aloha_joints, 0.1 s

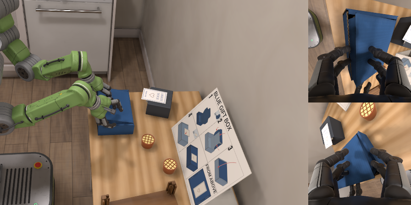R joints -2 -41 75 85 162 101 -78, 522 -129 113, 57 24 -79, -46 -71 -54, 51, tips 19 -34 147, 18 34 147, -18 37 147, -18 -34 147. L joints -36 -5 41 94 42 -143 -95, 478 -24 92, 39 0 -92, 92 0 39, 41, tips 19 28 145, 18 -29 146, -18 -29 146, -18 30 146. Torso joints 712. Base. Camera 360 -1131 1264, 22 67 -71, 98 -16 14
[-0.635, -0.082, 0.710, 1.638, 0.731, -2.493, -1.657, 0.33, 0.019, 0.028, 0.145, 0.018, -0.029, 0.146, -0.018, -0.029, 0.146, -0.018, 0.030, 0.146, -0.031, -0.708, 1.313, 1.481, 2.825, 1.758, -1.357, 0.41, 0.019, -0.034, 0.147, 0.018, 0.034, 0.147, -0.018, 0.037, 0.147, -0.018, -0.034, 0.147, 0.712, 0.000, 0.000, 0.000]

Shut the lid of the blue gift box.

[-0.626, -0.104, 0.770, 1.577, 0.835, -2.570, -1.584, 0.38, 0.019, 0.032, 0.146, 0.018, -0.033, 0.147, -0.018, -0.033, 0.147, -0.018, 0.032, 0.147, -0.032, -0.710, 1.314, 1.483, 2.824, 1.758, -1.355, 0.23, 0.019, -0.021, 0.147, 0.018, 0.021, 0.147, -0.018, 0.036, 0.147, -0.018, -0.021, 0.147, 0.712, 0.000, 0.000, 0.000]
